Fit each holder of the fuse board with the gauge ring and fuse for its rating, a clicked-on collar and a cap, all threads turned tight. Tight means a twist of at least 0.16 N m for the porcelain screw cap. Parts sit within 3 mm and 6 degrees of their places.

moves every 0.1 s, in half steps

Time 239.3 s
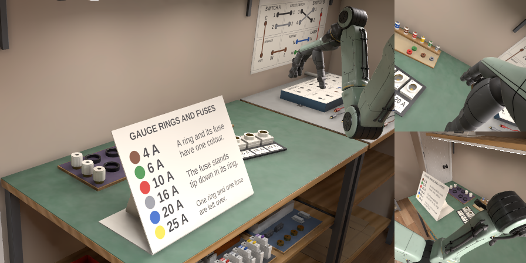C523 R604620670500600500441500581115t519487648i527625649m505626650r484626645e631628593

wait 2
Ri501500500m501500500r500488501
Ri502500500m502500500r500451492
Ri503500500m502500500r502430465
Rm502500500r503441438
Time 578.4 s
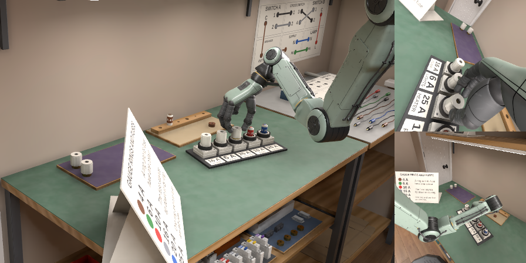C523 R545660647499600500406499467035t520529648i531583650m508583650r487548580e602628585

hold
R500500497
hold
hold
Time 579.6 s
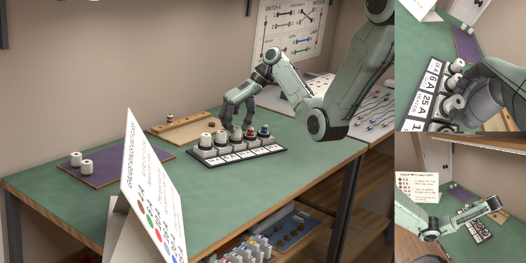C523 R545660646500600499404500471030t519529649i531577650m509579650r487548580e603628584

R502502499500544500500t501515497i499496498m499492497r500500496
R500500500502560499500i499496499m499493498
R500500500502568499500t502513498i499495499m500493498r500500496
R500500500501568502500t502514497i499494499m500492498r500500497
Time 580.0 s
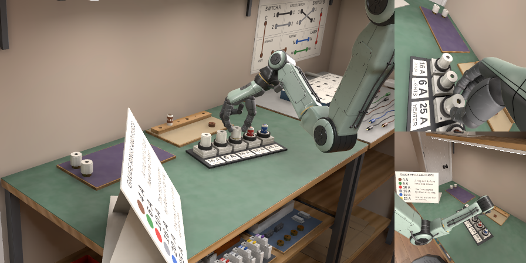C523 R545660646500600500401500513025t519533648i531577649m508577650r487548575e606632573

R500500500501568502500t502516496i499493498m500491497r500500497
R500500500502568499500t502518495i499492497m499490496r500501497
R500500500502568499500r500501497
R500500500500568500500r500501497
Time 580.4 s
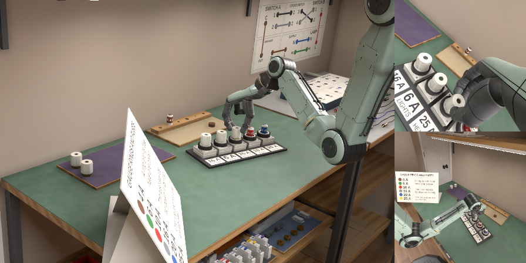C523 R545660646500600500421500561025t519533648i531577649m508577650r487549572e609635562

R500500500501566502500i498492498r500501497
R500500500503566500500
R500500500500566500500
R500500500500564500500r500502498
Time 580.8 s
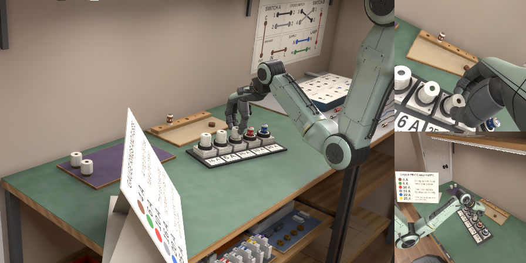C523 R545660646500600500461500592025t519533648i530577649m507577650r487550569e609636557

R501500502500566500500
R501500502500568500500
R500500500500568497500
R500500500500568497500
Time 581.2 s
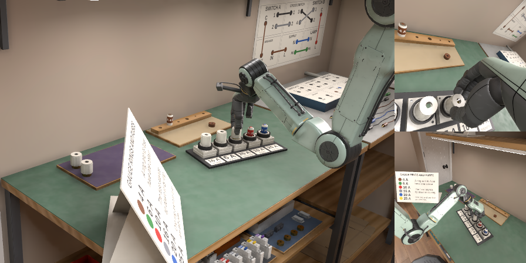C523 R545660646500600500512500599025t519533648i530577649m507577650r487552567e604635560

R501500502500568500500
R501500502500566500500
R501500502499544498500
R500500500499516498500
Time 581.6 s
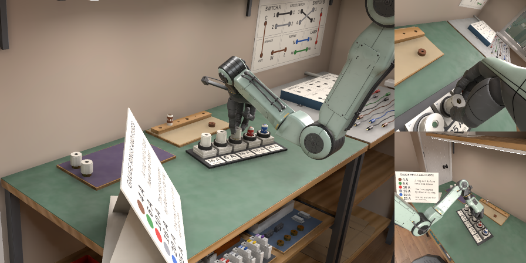C523 R545660647500600500554500584025t519533648i530577649m507577650r487552567e594632566

hold
R503498500500500500500t501513497i499494498m500493497
Rt500510498i500495499m500494498
R500500500t500504499i500498499m500498499
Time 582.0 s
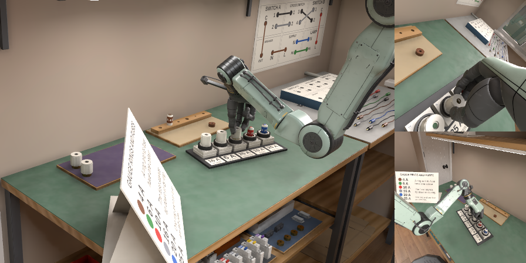C523 R545660647500600500555500583025t519533648i530577649m508577650r487552567e594632566

R500500500500498500500t500501500i499500500m499500500
R500500500500492500500t500500499i499501500m500501500
R500500500500486500500t500499500i500501500
R500500500500468500500i500501500m500501500
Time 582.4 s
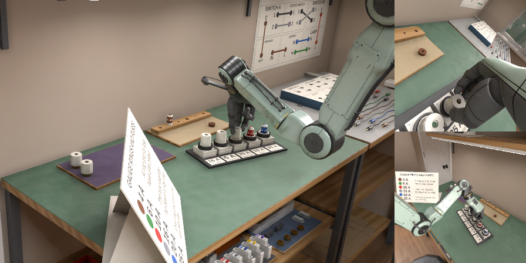C523 R545660647500600500550500586028t519531648i530578650m507578650r487552567e595632566

R500500500500444500500t500498500i500502500m500502500
R502500499500432500500t500497500i500503500m500504500
R502500499501430502500
R500500500501430502500t500499500i500502500m500503500r500498504
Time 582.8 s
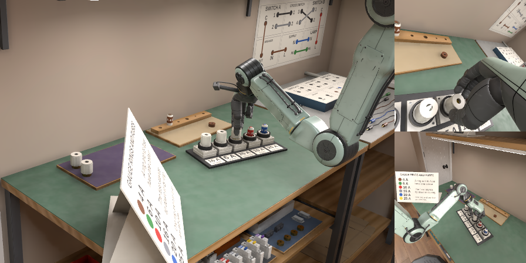C523 R545660647501600500505500600034t519528648i530581650m507582650r487552567e604635560

R500500500501430502500t500501500i500502500m501502500r500498506
R500500500500430503500t500501500r500499506
R500500500498432501500r500499507
R500500500500434500500r500499506
